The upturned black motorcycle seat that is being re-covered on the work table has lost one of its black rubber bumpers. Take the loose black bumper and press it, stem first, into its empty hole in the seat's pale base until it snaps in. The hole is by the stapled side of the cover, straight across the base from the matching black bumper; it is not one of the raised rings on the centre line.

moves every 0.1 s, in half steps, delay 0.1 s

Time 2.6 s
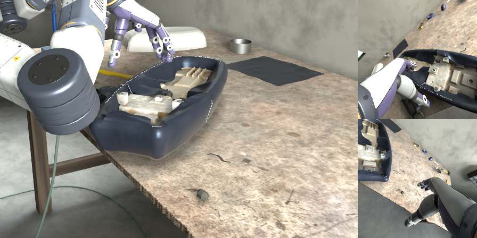C523 R480578510500600500584500554096t515488623i521606624m504606625r487607622l472604602e459566421 L458587618500600500416500446096t515512623i521394624m504394625r487393622l472396602e373582634

hold
B500505500
B500518500
B500535501
B500547501
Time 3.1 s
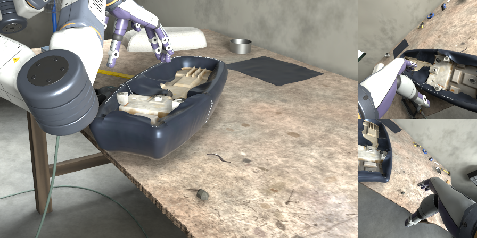C523 R476578516500600501584500554096t515488623i521606624m504606625r487607622l472604602e456566427 L454587623499600501416500446096t515512623i521394624m504394625r487393622l472396602e369582639

B501550501
B501543501
B500527501
hold
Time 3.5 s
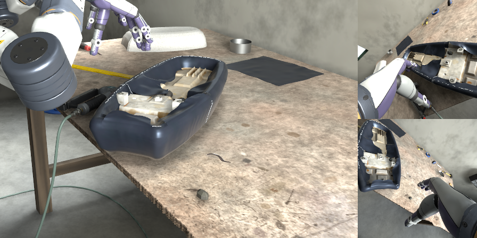C523 R465577533500600499584500554096t515488623i521606624m504606625r487607622l472604602e447566442 L443588641500600499416500445096t515512623i521394624m504394625r487393622l472396602e359582655

hold
hold
hold
hold
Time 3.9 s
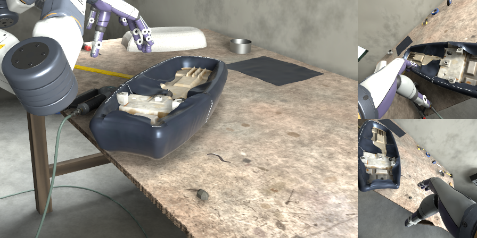C523 R468578529500600500584500554096t515488623i521606624m504606625r487607622l472604602e447566441 L446587636500600500416500446096t515512623i521394624m504394625r487393622l472396602e360582654

hold
hold
hold
hold
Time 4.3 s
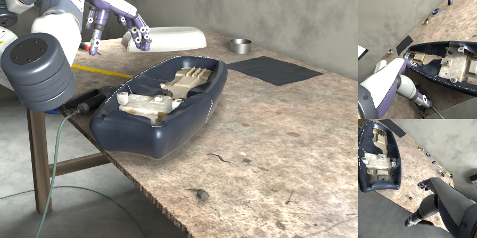C523 R467578531500600500584500554096t515488623i521606624m504606625r487607622l472604602e447566442 L445587638500600500416500446096t515512623i521394624m504394625r487393622l472396602e359582654

hold
hold
hold
Ri498500500m500487500r500495501
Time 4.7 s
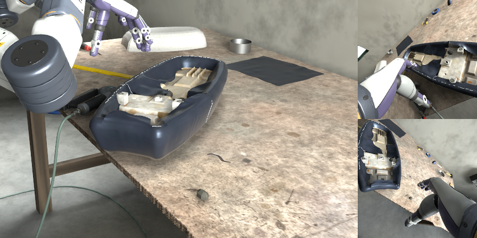C523 R467578531500600500584500554096t515488623i521606624m504606625r487607622l472604602e447566442 L445587638500600500416500446096t515512623i521394624m504394625r487393622l472396602e359582654

Ri496500500m500461491r500472499l501485506
Ri495500500m501444468r501440477l505454502
Rm502455454r502443452l507437477
Ri498500500m502479461r505468448l506454454
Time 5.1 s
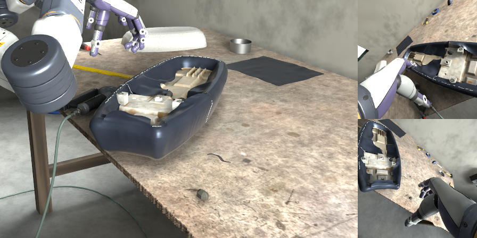C523 R467578530500600500584500554072t515488623i516604624m505546586r490542586l477544593e447566442 L445587638500600500416500446096t515512623i521394624m504394625r487393622l472396602e359582654

Rm501495480r502494469l504483459
Rr500500490
Rr500500498l501500496
R506508500t500509501i500491501r500500499l501501497 L496500504
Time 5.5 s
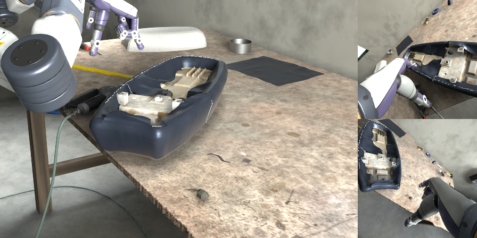C523 R467578530500600500584500554072t515488623i515605624m506544575r490540567l478538562e447566442 L445587638500600500416500446096t515512623i521394624m504394625r487393622l472396602e359582654

R520526499t500512501i500489501 L483500519
R537546498t500514501i500486501l500501498 L464500538
R551564497500498500500t500512500i500487500 L451500553
R561576498t500513500i500487500 L443500562
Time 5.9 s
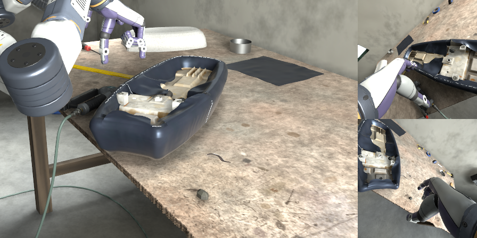C523 R474587530500600500583500555045t515505624i515586625m506544575r490540566l479539560e445567439 L438587645500600500416500446096t515512623i521394624m504394625r487393622l472396602e353583657

R568586496t500513500i500488500 L440500565
R571588496501498499500t500507500i500494500m500500499r500500499 L440500565
R572592494t499500500 L442500563
R572590494501496499500t500502500i500499500 L444500560
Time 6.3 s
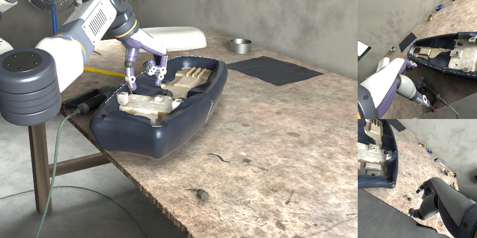C523 R486602529500600500583500556032t515514624i515578625m506544574r490540566l479539560e442571437 L428587656500600500416500446096t515512623i521394624m504394625r487393622l472396602e340583662

R573592495t501511499i501488499m500500499r500500499l500500499 L450500557
R572590497t500501500i499499500m500500501r500500501l501500500 L456500549
R572592497499498499500t500499500i499502500m500500501r500500501l500500501 L464500540
R572592497l500500501 L472500531
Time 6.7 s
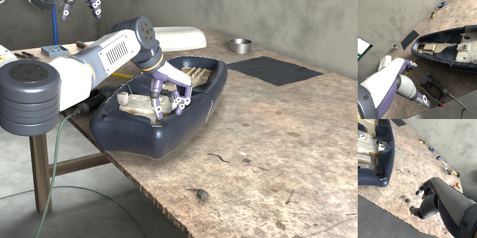C523 R500619528499600500582501557027t515517624i515575625m506544574r490540566l479539560e443577440 L419587666500600500416500446096t515512623i521394624m504394625r487393622l472396602e329583665

R573592495501496499500t500499500 L480500522
R568590496501498499500 L487500515
R558588495 L492500509
R547586499 L495500506
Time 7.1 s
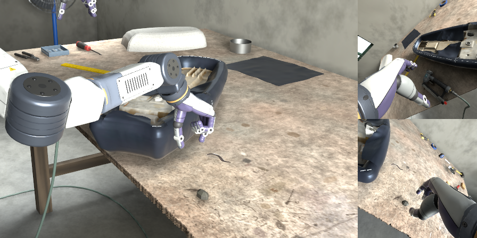C523 R513637527499600500581501559029t515516624i515577625m506544574r490540566l479539560e445584446 L416587669500600500416500446096t515512623i521394624m504394625r487393622l472396602e325582666

R535580499501498499500
R523574501
R511564499
R506554500
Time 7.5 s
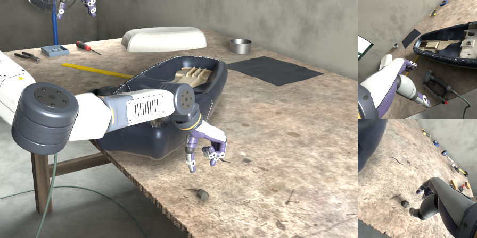C523 R518651527500600500580500560029t515516624i515577625m506544574r490540566l479539560e445590451 L416587670500600500416500446096t515512623i521394624m504394625r487393622l472396602e325582666

R503544500
R500534500
R500524500
R500514500
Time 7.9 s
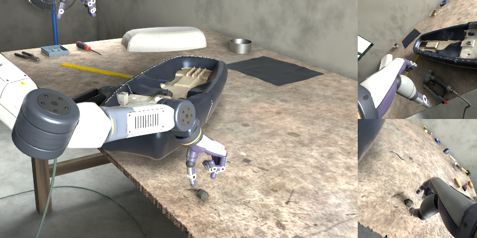C523 R518659527500600500580500559029t515516624i515577625m506544574r490540566l479539560e444592453 L416587670500600500416500446096t515512623i521394624m504394625r487393622l472396602e325582666

R500508500
R500506500
hold
hold
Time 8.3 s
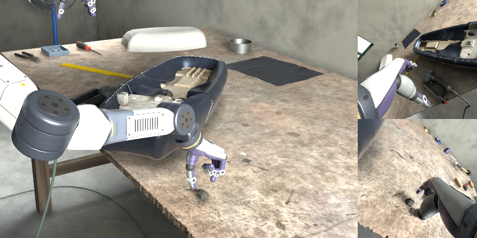C523 R518660527500600500580500559029t515516624i515577625m506544574r490540566l479539560e444593453 L416587670500600500416500446096t515512623i521394624m504394625r487393622l472396602e325582666

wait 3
R500514497500504500500t500501500i500499500
R500528497500506500500t500506500i500495500m500500499r500500499l500500499
R500534497t500505500i500496500m500499500
R501528499500504500500t500505500i500495500m500500499
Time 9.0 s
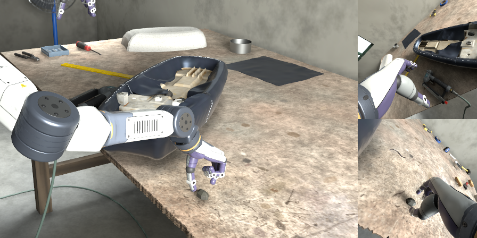C523 R518663527500600500582500557025t515519624i515574625m506544574r490540566l479539560e444595454 L416587670500600500416500446096t515512623i521394624m504394625r487393622l472396602e325582666

R500522500t501511498i501489498m500500497r500500498l501500498
R499516501t500502500i500498500m500501500r499500500l501500500
R500510500t500506499i500494499m500500499r500500499l500500499
R501506499t499501501i499499501m500500502r500500502l500500501
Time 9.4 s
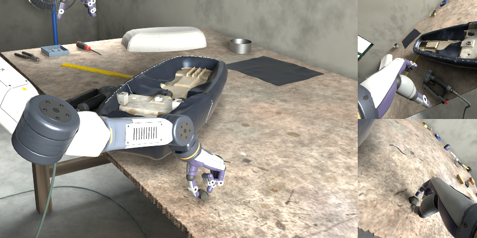C523 R518667527500600500583500556015t515526624i515568625m506544573r490540565l479539558e444596455 L416587670500600500416500446096t515512623i521394624m504394625r487393622l472396602e325582666

R501504499m500500502r500500501l500500501
Rt500502501i500498501
Rt500504500i500495500
Rt500505500i501495500
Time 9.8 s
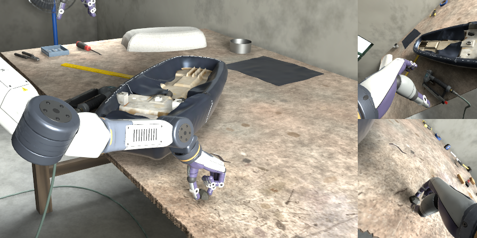C523 R518668526500600500583500556011t515528625i515566626m506543574r490540566l479539559e444596455 L416587670500600500416500446096t515512623i521394624m504394625r487393622l472396602e325582666

Rt500503499i500496499
Rt501509497i502491497m500500498r500500499l500500499
Rt501515495i502485495m500500497r500500497l501500497
Rt502518494i503483494m500500497
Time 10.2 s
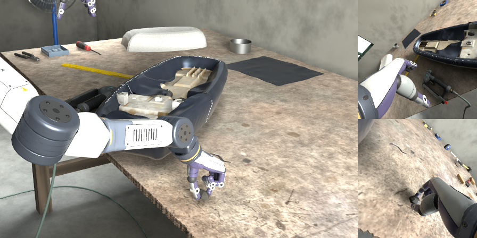C523 R518668526500600500583500556009t515530624i516563625m506544573r490540565l479539559e444596455 L416587670500600500416500446096t515512623i521394624m504394625r487393622l472396602e325582666

Rm500500497r500500497l501501497
Rm500500497r500500497l501500498
Rm500500497l500500498
Rm500500497r500500497l500500498
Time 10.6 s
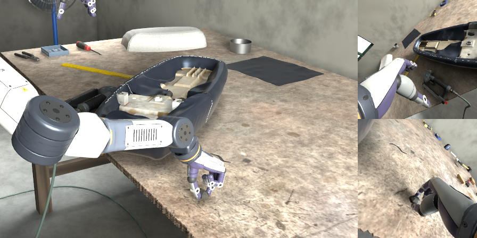C523 R518668526500600500583500556007t515531624i516563625m506544569r490540561l479540555e444596455 L416587670500600500416500446096t515512623i521394624m504394625r487393622l472396602e325582666

hold
R500490500t502516495m500500497r500501497l500501498
R500474500
R499450501m500500497l500501498
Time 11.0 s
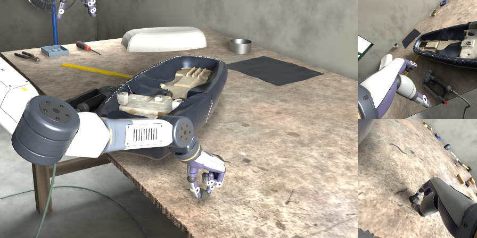C523 R518666526500600500583500556007t515531624i516563625m507544566r490541558l479540553e444595455 L416587670500600500416500446096t515512623i521394624m504394625r487393622l472396602e325582666

R497430503r500501499
R495410509500502500500
R494396516499508501500m500501499r499501499l500501499
R488388529499512501500
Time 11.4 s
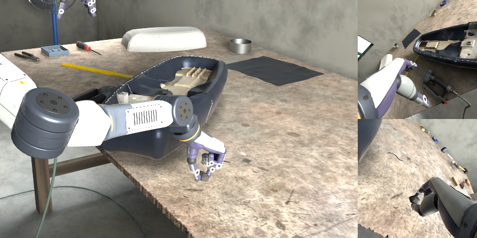C523 R518650528500600500584500555007t515531624i516563625m507544563r490541557l478541551e445590451 L416587670500600500416500446096t515512623i521394624m504394625r487393622l472396602e325582666

R480390541500514500500
R471400557500516500500r500502499
R465412573500520500500
R459428589499522501500e527512566
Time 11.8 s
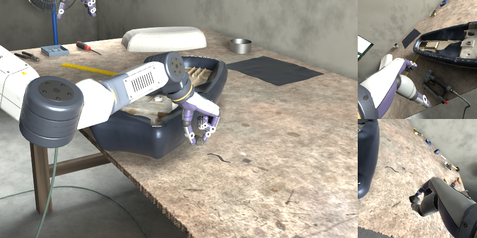C523 R513630538500600500589500545008t515531624i516563625m507545563r490543556l478542551e449586455 L416587670500600500416500446096t515512623i521394624m504394625r487393622l472396602e325582666

R454444598499522501500e526518582
R450460605499522501500e524522593
R447476608500522500500e522520602
R447488608500522500500e515520610
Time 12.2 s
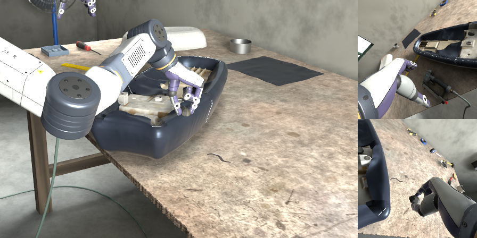C523 R503622557500600500595500531008t515531624i516563625m507545563r490543556l478542551e453590472 L416587670500600500416500446096t515512623i521394624m504394625r487393622l472396602e325582666

R446494610500524500500e511516614
R446498610500524500500e513492613 Le497494503
R445500611500522500500e517468611
R446500612499522499500e517448611
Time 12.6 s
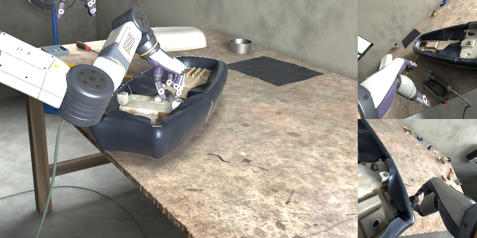C523 R493621578500600500599500516008t515531624i516563625m507545563r490543556l478542551e456589493 L416587670500600500416500446096t515512623i521394624m504394625r487393622l472396602e325581666

R446500610500520500500e510442613
R446500610500518500500e500440618
R446500610500516500500e489438618
R444504608500514500500e479440618
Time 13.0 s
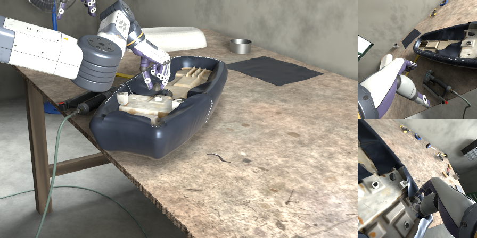C523 R481621602500600500600500502008t515531624i516563625m507545563r490543556l478542551e457578515 L416587670500600500416500446096t515512623i521394624m504394625r487393622l472396602e325581666

R450504602500512500500e466458611
R455504594500508500500
R457506585
R462508573
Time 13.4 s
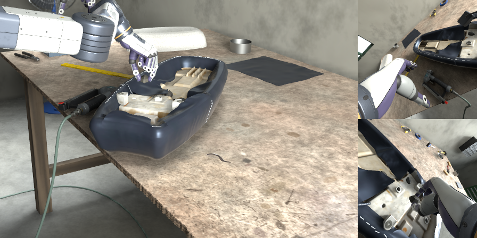C523 R474622618500600499600500498008t515531624i516563625m507545563r490543556l478542551e449572535 L416587670500600500416500446096t515512623i521394624m504394625r487393622l472396602e325581666

R468512563
R475516550e463492550
R481520537e471494539
R490520523e481494521
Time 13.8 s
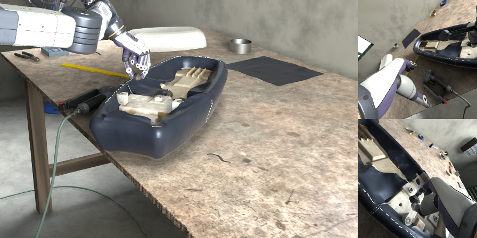C523 R468626629500600499600500498008t515531624i516563625m507545563r490543556l478542551e442571546 L416587670500600500416500446096t515512623i521394624m504394625r487393622l472396602e325582666

R496518510t503516495e489504512
R500512503
R501510499
hold
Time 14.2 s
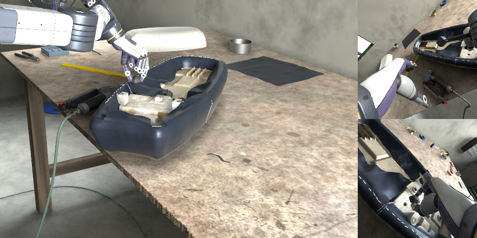C523 R468628630500600500600500498008t516531624i516563625m507545563r490543556l478542551e440572547 L416587670500600500416500446096t515512623i521394624m504394625r487393622l472396602e325582666

hold
hold
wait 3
R496520502
R492538503
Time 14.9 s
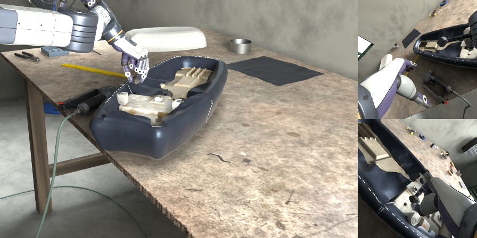C523 R468630630500600500600500498008t517531624i516563625m507545563r490543556l478542551e440572547 L416587670500600500416500446096t515512623i521394624m504394625r487393622l472396602e325582666

R489550504
R492544503
R496534502
R497526500
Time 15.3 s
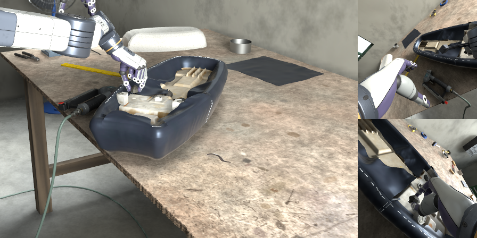C523 R466638630500600500600500498008t517531624i516563625m507545563r490543556l478542551e437576548 L416587670500600500416500446096t515512623i521394624m504394625r487393622l472396602e325582666

R500518500
R500514500501498501500
R500510500
R500508500
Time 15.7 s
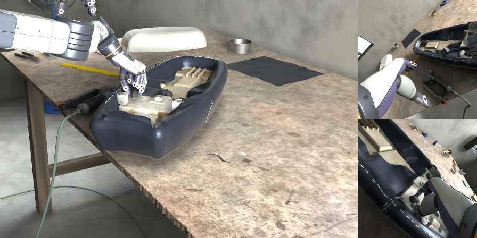C523 R466641631500600500600500499008t517531624i516563625m507545563r490543556l478542551e437578548 L416587670500600500416500446096t515512623i521394624m504394625r487393622l472396602e325582666

R500508500
hold
R500508500
hold
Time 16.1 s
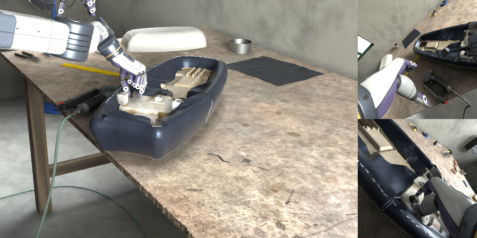C523 R466641631500600500600500499008t517531624i516563625m507545563r490543556l478542551e437578548 L416587670500600500416500446096t515512623i521394624m504394625r487393622l472396602e325582666

hold
R500502500
R500494500
R501494499
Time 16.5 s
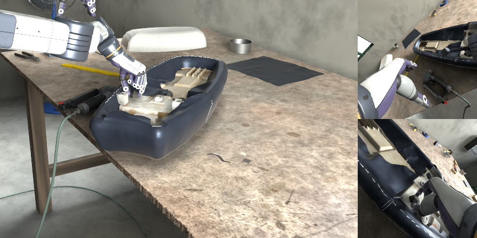C523 R466640630500600500600500499008t517531624i516563625m507545563r490543556l478542551e437578548 L416587670500600500416500446096t515512623i521394624m504394625r487393622l472396602e325582666

hold
hold
R500500500t500516495
R500504500
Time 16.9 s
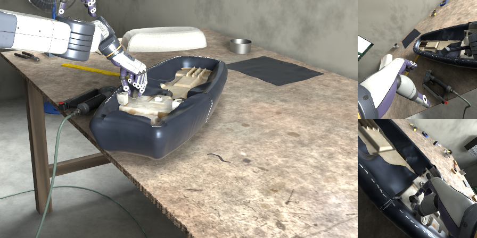C523 R466640630500600500600501499008t517531624i516563625m507545563r490543556l478542551e438577548 L416587670500600500416500446096t515512623i521394624m504394625r487393622l472396602e325582666

R500508500
R500510500
R500508500
R500506500
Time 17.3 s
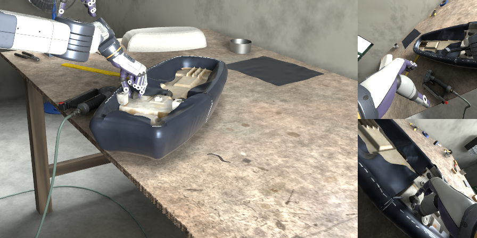C523 R466641630500600500600500499008t516531624i516563625m507545563r490543556l478542551e437578548 L416587670500600500416500446096t515512623i521394624m504394625r487393622l472396602e325582666

hold
hold
Rt501512497i501487496
Rt500504499i500496499
Rt500499500i500501500
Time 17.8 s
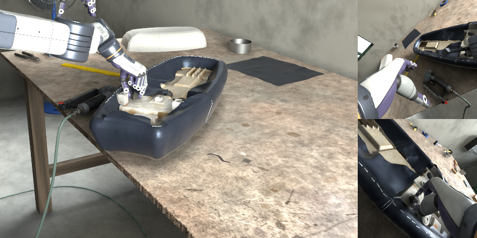C523 R466642630500600500600500499009t516530624i515563625m507545563r490543556l478542551e437578548 L416587670500600500416500446096t515512623i521394624m504394625r487393622l472396602e325582666

Rt500497500i501503500
Rt500496500i501504500
R500500500i500503500 L500500500
hold
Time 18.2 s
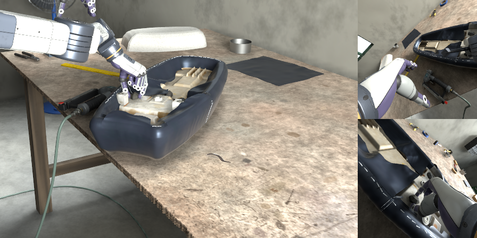C523 R466642630500600500600500499014t516527624i516566625m507545563r490543556l478542551e437578548 L416587670500600500416500446096t515512623i521394624m504394625r487393622l472396602e325582666

hold
Ri500502501
hold
R501498499i500502500
R501494499
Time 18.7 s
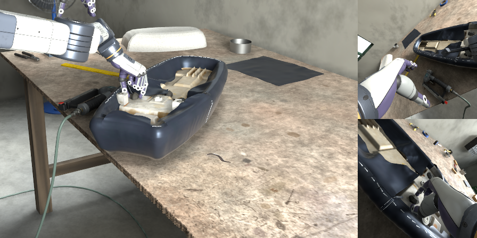C523 R466641630500600500600500499016t516526624i516569625m507545563r490543556l478542551e437578548 L416587670500600500416500446096t515512623i521394624m504394625r487393622l472396602e324582666

R501486501t499506500i499494500m500499511r500497510l501497509
R500482503t499502500i499498500
R499482501t500507498i501493498m500500507r500498507l501499506
R499488499t499504500i500494500m499500503r500500503l500500502
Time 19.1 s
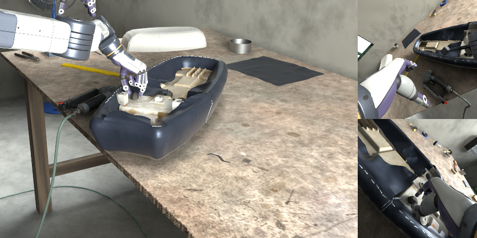C523 R466639630499600500600501499009t515530624i516564625m507544573r490540565l479539559e438577548 L416587670500600500416500446096t515512623i521394624m504394625r487393622l472396602e324582666

Rt500503501i500497501
Ri500498501m500500501
R501502501t500504500i500497500
Rt500506498i501492498r500500499
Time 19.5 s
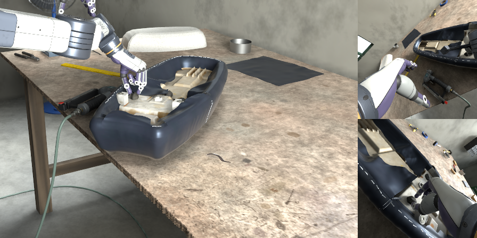C523 R466638630499600500600501499004t515533625i516560626m506543574r490540566l479539559e438576548 L416587670500600500416500446096t515512623i521394624m504394625r487393622l472396602e324582666

R500502500t500501500i500498500r500499500
Rt501506498i501494498m500500499r500500499l500500499
Rt501510497i502491497m500500497r500500497l501500497
Rt500499501i500502501m500500501r500501500l501500500
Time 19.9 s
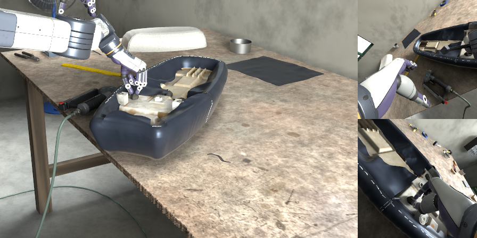C523 R467638630500600500600500499000t516541622i517553624m506544572r490540564l479539558e438576548 L416587670500600500416500446096t515512623i521394624m504394625r487393622l472396602e324582666

R500504500i499505502m500500501r500500501l500500501
R499510501r500500502
R499514501i499502500l500500501
R500516500
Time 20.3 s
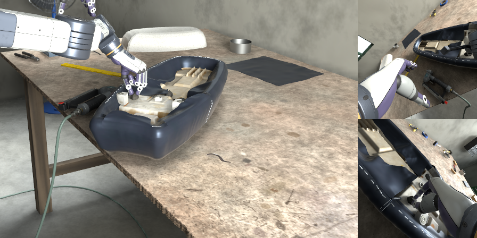C523 R466639630500600500600500499000t515537624i516557626m506544574r490540566l478539559e438577548 L416587670500600500416500446096t515512623i521394624m504394625r487393622l472396602e325582666

R500520500t500499500
R500522500
R500524500t500498500
R500526500
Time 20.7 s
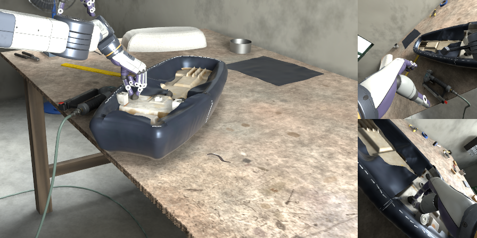C523 R466639630500600501600500499000t515536624i516558625m506544574r490540566l479539560e437577548 L415587669500600500416500446096t515512623i521394624m504394625r487393622l472396602e324582666

R500528500
Rt500499500
R499528499t501504499i501495499m500500499r500500499l500500499
Rt501506499i501493498m500500497r500500497l500500498
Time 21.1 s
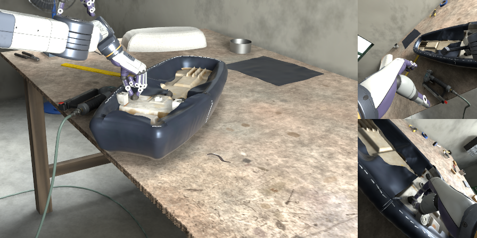C523 R467640630501600501600499499000t515536624i516558625m506544574r490540566l479539559e437577548 L415587669500600500416500446096t515512623i521394624m504394625r487393622l472396602e324582666

Rl501500497
Rm500500497r500500497
Rr500501498l500501498
R500526500t501504499i501495499
R500514500497502503500t500501500i500498500m500500501r500500501l500500501
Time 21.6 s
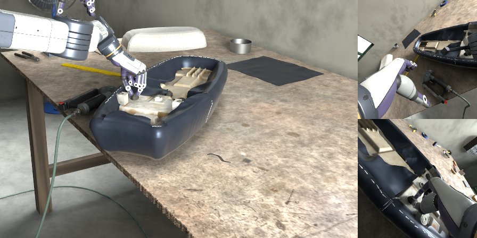C523 R467640630501600501600499499000t515537624i516558625m507544570r490541562l479540556e437577548 L415587669500600500416500446096t515512623i521394624m504394625r487393622l472396602e324582666

R500504500496502504500t500499500i500501500
R500500500t500496500i500503500
R500500500t500494500i499505500
Rt500489500i499511500m500500501r500500501l500500501
